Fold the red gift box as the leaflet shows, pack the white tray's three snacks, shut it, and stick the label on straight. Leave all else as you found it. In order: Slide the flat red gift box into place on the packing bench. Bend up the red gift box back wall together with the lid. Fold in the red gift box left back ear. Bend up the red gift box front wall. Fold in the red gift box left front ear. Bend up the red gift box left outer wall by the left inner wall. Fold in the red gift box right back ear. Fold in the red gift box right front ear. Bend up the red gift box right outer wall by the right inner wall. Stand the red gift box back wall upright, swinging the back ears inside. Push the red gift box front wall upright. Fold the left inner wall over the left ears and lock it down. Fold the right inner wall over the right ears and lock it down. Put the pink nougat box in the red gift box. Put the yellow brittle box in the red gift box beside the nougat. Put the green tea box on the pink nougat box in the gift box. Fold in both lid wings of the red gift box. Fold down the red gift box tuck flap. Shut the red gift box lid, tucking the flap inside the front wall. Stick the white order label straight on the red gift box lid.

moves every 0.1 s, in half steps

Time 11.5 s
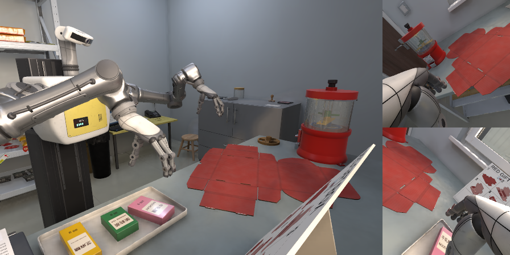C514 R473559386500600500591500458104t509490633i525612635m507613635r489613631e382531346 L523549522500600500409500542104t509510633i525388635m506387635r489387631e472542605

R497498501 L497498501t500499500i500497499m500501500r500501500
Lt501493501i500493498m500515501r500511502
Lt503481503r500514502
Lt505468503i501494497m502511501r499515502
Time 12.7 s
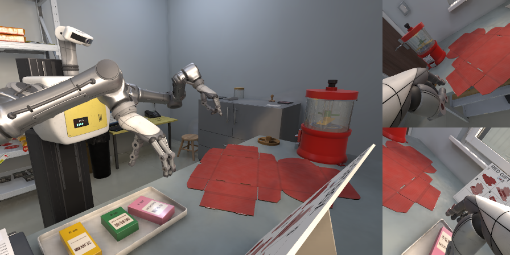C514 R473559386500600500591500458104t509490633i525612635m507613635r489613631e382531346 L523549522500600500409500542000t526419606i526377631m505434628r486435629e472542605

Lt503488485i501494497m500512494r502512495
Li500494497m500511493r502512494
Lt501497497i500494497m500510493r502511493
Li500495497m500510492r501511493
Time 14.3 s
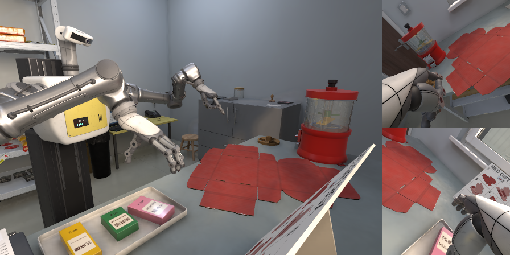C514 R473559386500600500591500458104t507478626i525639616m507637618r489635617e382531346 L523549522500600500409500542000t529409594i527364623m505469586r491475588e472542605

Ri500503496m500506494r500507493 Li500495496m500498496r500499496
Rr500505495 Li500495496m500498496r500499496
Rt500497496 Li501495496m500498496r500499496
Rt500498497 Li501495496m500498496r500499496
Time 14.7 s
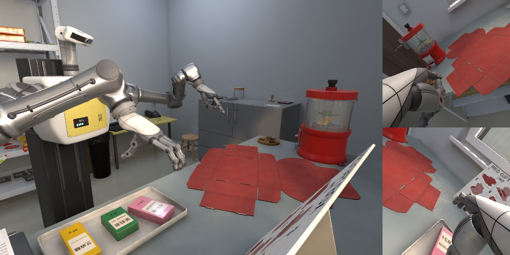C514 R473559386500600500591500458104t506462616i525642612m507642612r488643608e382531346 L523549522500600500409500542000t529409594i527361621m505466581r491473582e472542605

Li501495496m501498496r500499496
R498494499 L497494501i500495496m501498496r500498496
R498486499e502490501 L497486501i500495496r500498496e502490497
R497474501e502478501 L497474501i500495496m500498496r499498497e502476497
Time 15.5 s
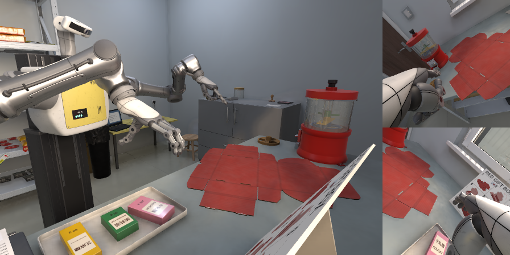C514 R473547386500600500591500458104t506461615i525642612m507643612r488643608e382521346 L523537522500600500409500542000t529408593i528353614m505463577r490468573e472532605

R498452499e503458502 L497452501i500495495m501498496r500498497e503460495
R500454500e503458502 L499454502m501498496r500498497e502458497
R498454499e502456501 L497454501i501496495r500498497e501456498
R497454501e502458501 L497454501i501496495m500498497r500497497e502456497
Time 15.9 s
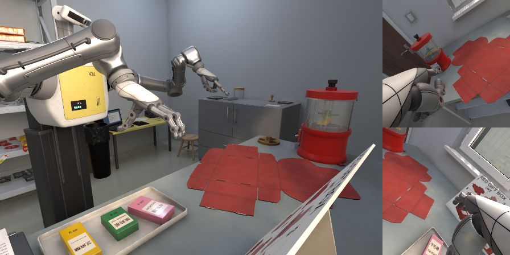C514 R473537386500600500591500458104t506461615i525642612m507643612r488643608e382511346 L523527522500600500409500542000t529408593i528349609m506462575r490466569e472522605

R497454501e502458501 L497454501i501496495m500497497r500497497e502458497
R497454501e502458501 L497456501r499497497e502458497
R497454501e502458501 L497456501i500496495m500497497r499497497e502458497
R497454501e502456501 L497452501i500496495m500497497r499497498e502456497
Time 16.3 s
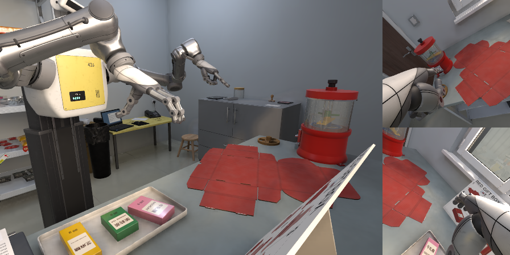C514 R473528386500600500591500458104t506461615i525642612m507643612r488643608e382502346 L523518522500600500409500542000t529409593i529346606m505459572r489461565e472513605

R498452499e503454502 L498450499i500496495m500497497r500497498e503454495
R498452499e503456502 L498452499i501496495e502454497
R497452501e503456502 L497452501e502456497
R497452501e502454501 L497452501i500499498e502456497
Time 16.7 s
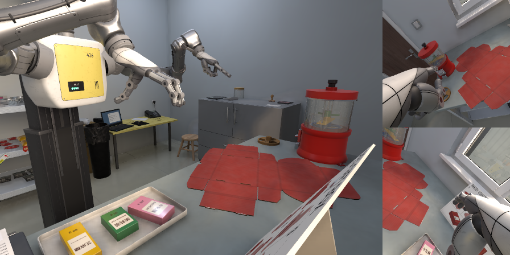C514 R473518386500600500591500458104t506461615i525642612m507643612r488643608e382492346 L523508522500600500409500542000t529409594i530342601m505456570r489459563e472503605

R497454501e502456501 L497454501e502456497
R497460501e502460501 L497460501i500502502e501460498
R497470501e502468501 L497468501i500502503e498468499
R498480499e502480501 L497480501i500502503e500484496
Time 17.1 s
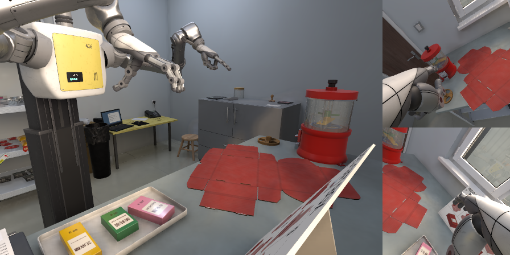C514 R473510386500600500591500458104t506461615i525642612m507643612r488643608e382483346 L523500522500600500409500542000t529409594i529344603m505456570r489459563e472494605

Le502494497
hold
hold
hold
hold
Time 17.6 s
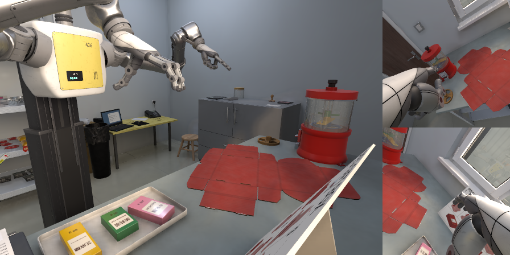C514 R473510386500600500591500458104t506461615i525642612m507643612r488643608e382482346 L523500522500600500409500542000t529409594i529345605m505456570r489459563e472493605

B500501499
B501507496
B503517490
R500498504 B505529483
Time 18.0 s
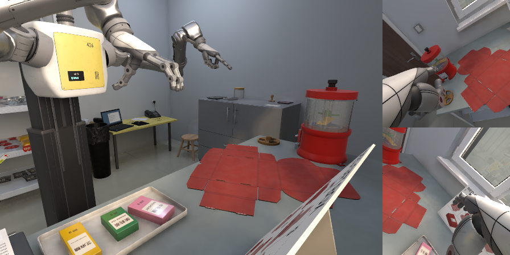C514 R472510386500600500590500457104t506461615i525642612m507643612r488643608e381482348 L524499521500600501410500543000t529409594i529345605m505456570r489459563e475493606

B507539477
B509548472
B510555467
B511561463
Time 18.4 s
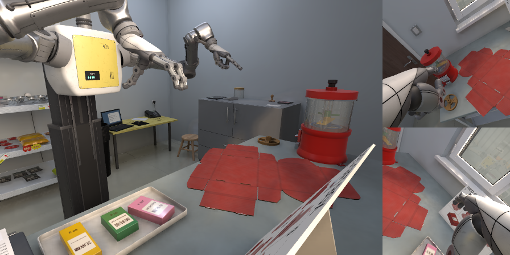C514 R475510395500600500586500449104t506461615i525642612m507643612r488643608e381482362 L540500525500600500414500551000t529409594i529345605m505456570r489459563e495493612

B513565461
B513567460
B513567460
B513565461
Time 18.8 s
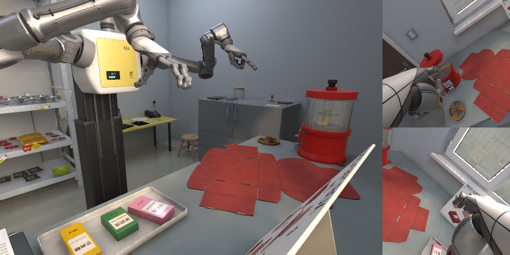C514 R480510405500600500579500439104t506461615i525642612m507643612r488643608e382482383 L559500526500600500421500561000t529409594i529345605m505456570r489459563e524493618

B512561463
B510556466
B509549470
B507540476
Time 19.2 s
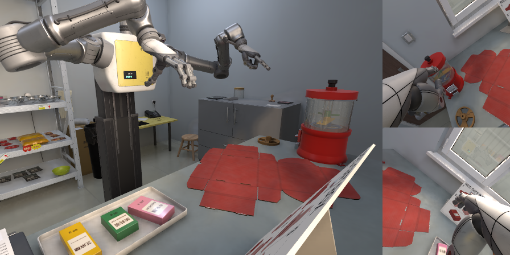C514 R484510412500600500573500432104t506461615i525642612m507643612r488643608e384482401 L575500525500600500427500568000t529409594i529345605m505456570r489459563e550493620

B505530482
B503520488
B502509495
hold
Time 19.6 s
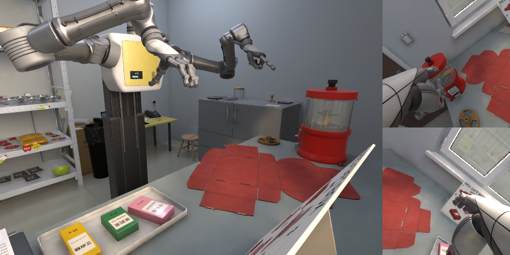C514 R486510414500600500571500430104t506461615i525642612m507643612r488643608e385482408 L579500525500600500429500570000t529409594i529345605m505456570r489459563e560493620

hold
hold
hold
hold
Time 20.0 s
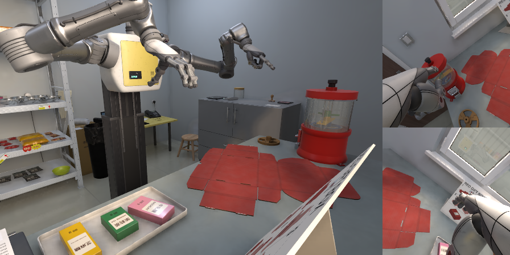C514 R485510414500600500571500430104t506461615i525642612m507643612r488643608e386482408 L579500525500600500429500570000t529409594i529345605m505456570r489459563e560493620

hold
hold
hold
L496500500
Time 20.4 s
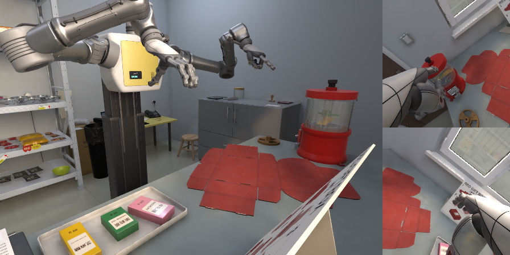C514 R485510414500600500571500430104t506461615i525642612m507643612r488643608e386482408 L579500525500600500429500570000t529409594i529345605m505456570r489459563e560493620

L498514496
L497538486502500504500e499534478
L493568472504500505500e496560460
L483598459506500506500e489584449
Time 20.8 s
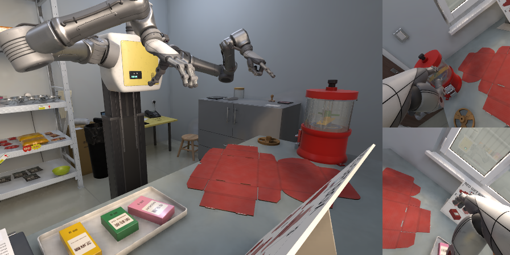C514 R485510414500600500571500430104t506461615i525642612m507643612r488643608e386482408 L578511521497600502429496570000t529409594i529345605m505456570r489459563e559500617

L470622449507500507500e479602442
L453638443507502507500e465614434
L433646437507504507500e450622429
L412642434507506507500e437622426
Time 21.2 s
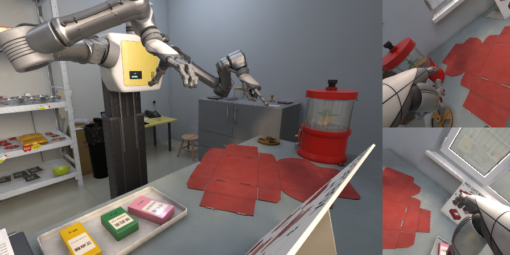C514 R485510414500600500571500430104t506461615i525642612m507643612r488643608e386482408 L567540508491599508431488571000t529409594i529345605m505456570r489459563e552523604

L397634434507506504500e426616426
L388616438505506503500e418602431
L386594444503506502500e418586435
L395572454503506502500e425570447
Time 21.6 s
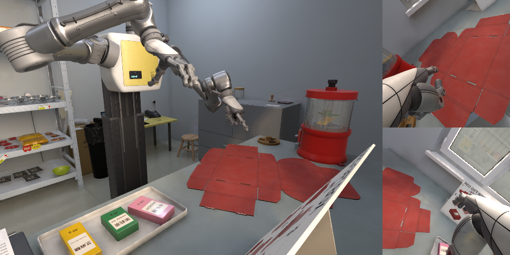C514 R485510414500600500571500430104t506461615i525642612m507643612r488643608e386482408 L544564495489599513434483573000t529409594i529345605m505456570r489459563e536545589

L412552464502506501500e437552457
L436532475500506500500e453534469
L463516487e473518483
hold
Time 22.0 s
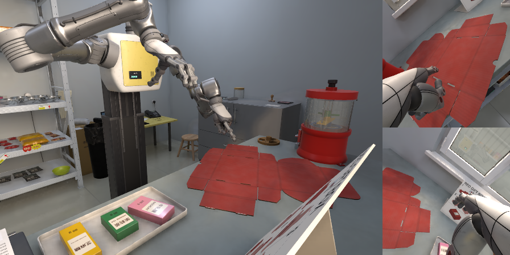C514 R485510414500600500571500430104t506461615i525642612m507643612r488643608e386482408 L532570490489598514437483575000t529409594i529345605m505456570r489459563e525553583

L499500502
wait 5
L501498503
hold
hold
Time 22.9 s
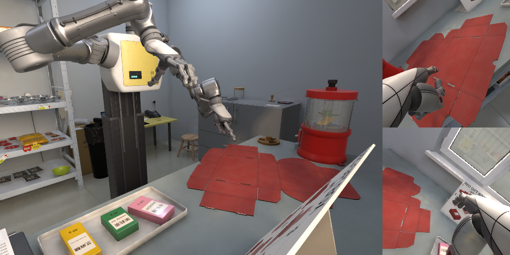C514 R485510414500600500571500430104t506461615i525642612m507643612r488643608e386482408 L532570490489598513437483575000t529409594i529345605m505456570r489459563e525553583

hold
R501498503501500498500
R509502508506502494500
R521506515515506488500
R536510522526508481500e514524504
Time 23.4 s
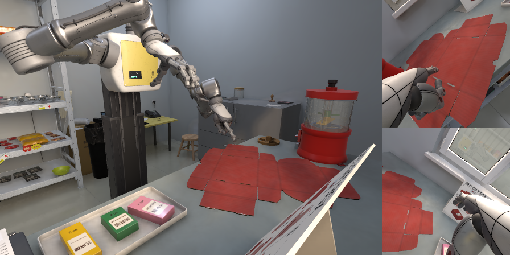C514 R487511415504600505570501428104t506461615i525642612m507643612r488643608e386484408 L532570490489598513437483575000t529409594i529345605m505456570r489459563e525553583

R550510529537512474500e516532505
R562510533549518467500e516544508
R571506537562524461500e514558511
R581498533575532455500e518568516
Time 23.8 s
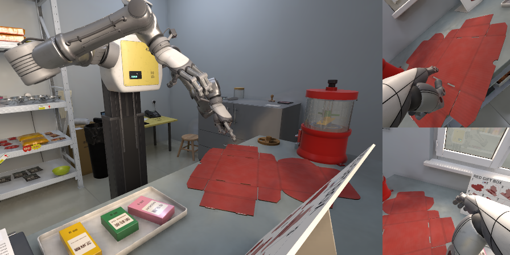C514 R501513423528589536562512422104t506461615i525642612m507643612r488643608e389492409 L533570490489598513437483575000t529409594i529345605m505456570r489459563e525553583

R586490525587540450500e517580522
R586482506601548447500e514588527
R579476478614554445500e511596535
R566476442625562446500e510602544
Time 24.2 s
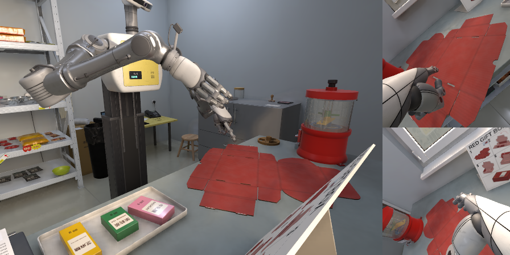C514 R521507425569532565547549426104t506461615i525642612m507643612r488643608e392509414 L533570490489598513437483575000t529409594i529345605m505456570r489459563e525553583

R549478417638564444500e509600550
R531460427645554444500e511584547
R519436453642536444500e517558537
R512428465639524447500e522536525
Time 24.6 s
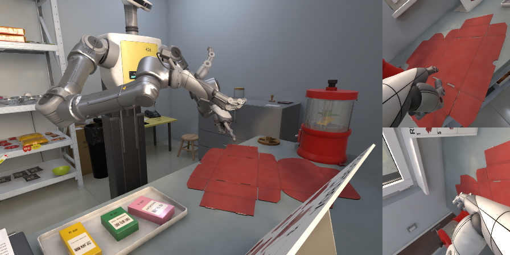C514 R530495409583450523554582481104t506461615i525642612m507643612r488643608e395525423 L532570490489598513437483575000t529409594i529345605m505456570r489459563e525553583

R507450455639522454500e524528522
R503488438642522461500e523530524
R501532430646524465500e525530525
R503578431646524473500
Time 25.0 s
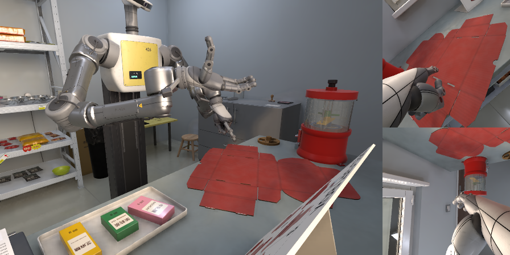C514 R530490396566438458575554538104t506461615i525642612m507643612r488643608e398530427 L533570490489598513437483575000t529409594i529345605m505456570r489459563e525553583

R503618445645526482500
R504646467641528488500
R510654487632530495500
R529644506621528497500
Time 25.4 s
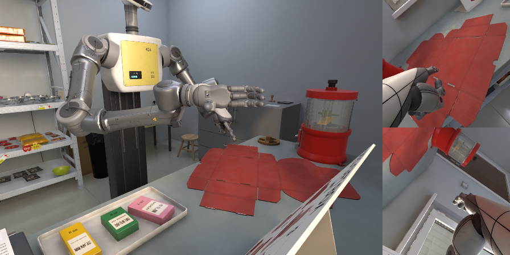C514 R531523382546514412589489544104t506461615i525642612m507643612r488643608e403535432 L533570490489598513437483575000t529409594i529345605m505456570r489459563e525553583

R547624522610524500500e577510531
R559606541600520501500e587506535
R560592563592516503500e582500534
R555580579584512505500e575496535
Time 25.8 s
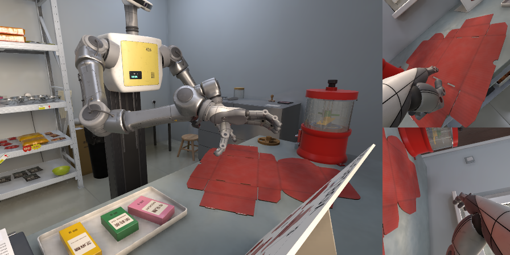C514 R542550391533573440594467512104t506461615i525642612m507643612r488643608e419538439 L533570490489598513437483575000t529409594i529345605m505456570r489459563e525553583

R548566586574508506500e567494532
R541554586564506507500e559494530
R535540580554504508500e550494526
R527530571545502507500
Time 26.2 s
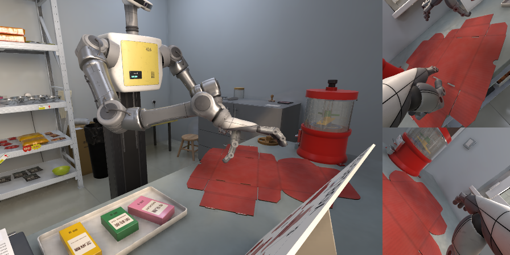C514 R551564410527594479595471491104t506461615i525642612m507643612r488643608e431537446 L533570491489598513437483575000t529409594i529345605m505456570r489459563e525553583

R517518555532500506500
R511510540521498504500
R505502522511500502500
R499500509504500500500
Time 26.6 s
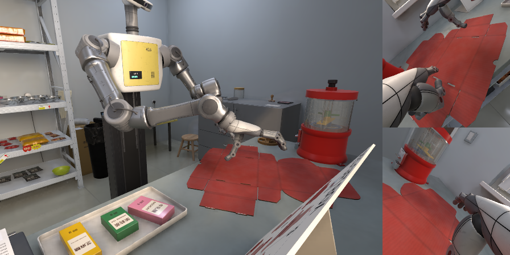C514 R554567420524597496596476487104t506461615i525642612m507643612r488643608e435537448 L533570491489598513437483575000t529409594i529345605m505456570r489459563e525553583

hold
hold
hold
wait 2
R496496502
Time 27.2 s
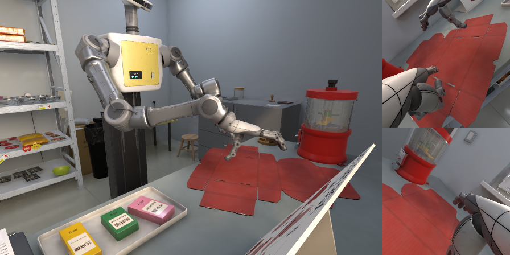C514 R554567420524597497596476487104t506461615i525642612m507643612r488643608e435537448 L533570491489598513437483575000t529409594i529345605m505456570r489459563e525553583

hold
R497496501
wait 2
R497528501 L497534501
R496558500e498504503 L496568500
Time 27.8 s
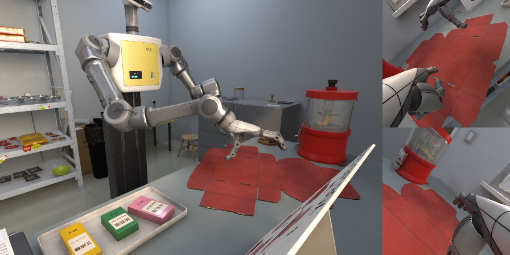C514 R554569420524597497596476487104t506461615i525642612m507643612r488643608e434537449 L533572490489598513437483575000t529409594i529345605m505456570r489459563e524554584

R496572500e495500497 L496576500
R497560498 L497562501
R496548500 L497550501
R496534502 L497540501
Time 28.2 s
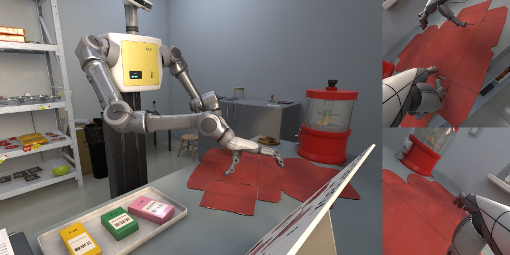C514 R553582419524597497596476487104t506461615i525642612m507643612r488643608e433538449 L532587490489598514437482575000t529409594i529345605m505456570r489459563e520557588

R498518503 L497520501
R493506503500502500500 L497510505i500500499
R473506509500510500500 L498506518503510502500i501500499
R450506521501520498500 L499504532503520502500i501501501
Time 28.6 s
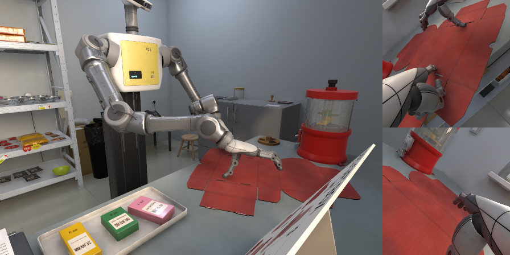C514 R552584420523597496596477485104t506461615i525642612m507643612r488643608e432540451 L532589491490599512439484577000t529409594i529341599m505456570r489459563e519557590

R432504526499526497500e433556525 L497502538503526502500i500507508
R428504529499528497500e430552525 L496500540502526501500i499509511
R430504530499528497500e439552538 L499500537502526501500i499510511
R431504528499528497500 L500502535503526502500
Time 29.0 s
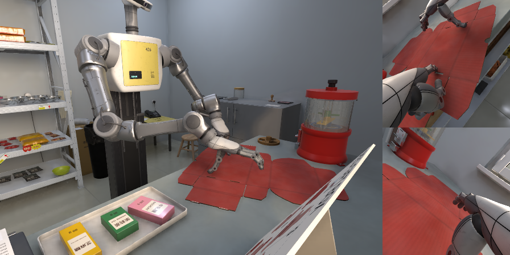C514 R538584426522597492591477467104t506461615i525642612m507643612r488643608e419551456 L532589499493599513454485587000t529409594i529343602m505456570r489459563e523554600

R429504527499528497500e446546546 L500502531505526503500i499507508
R429506527501528498500e443534531 L499504528506526501500i499504506
R435506526501524498500e450528528 L497504524504526500500i500504505
R443502524499522497500t500499499e460526534 L497500520503522502500i500504506
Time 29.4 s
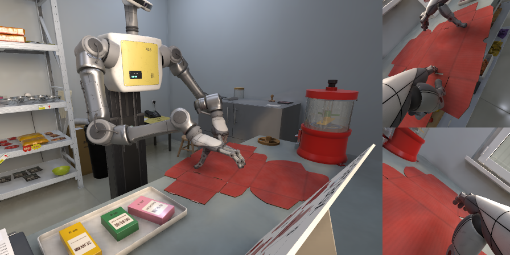C514 R526584431520597488584477452104t506461615i525642612m507643612r488643608e408559464 L533589504496599515469485594000t529409594i528343602m505456570r489459563e527550607

R462486519e478516524 L497476512505514503500i502508509
R481470523498502499500 L502450504i503509510
R485476552501494503500 L518442494500504500500i502504504
R481492584502488504500 L536452487494506499500i500497497
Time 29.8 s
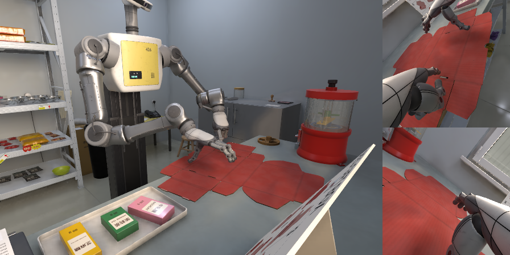C514 R519581438519597487582477447104t506461615i525642612m507643612r488643608e405561468 L534581505496599515478484596000t529409594i530351611m505456570r489459563e532545608

R478502604504484505500e481514526 L570482478487512499500i499495494
R479506607503482507500e481504500 L600506468479518499500i499496495
R481508596503484507500e484500495 L617520462477520500500
R484506579504488505500e490504505 L621522460474520500500
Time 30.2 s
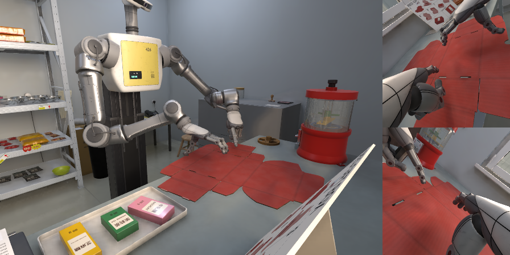C514 R515582459517598491588481457104t506461615i525642612m507643612r488643608e400563471 L553581498497600504489496599000t529409594i530346605m505456570r489459563e539539607

R489502545 L620520461473520498500
R494500517 L620520461472520497500
L620520461472520497500
L617522462473520498500
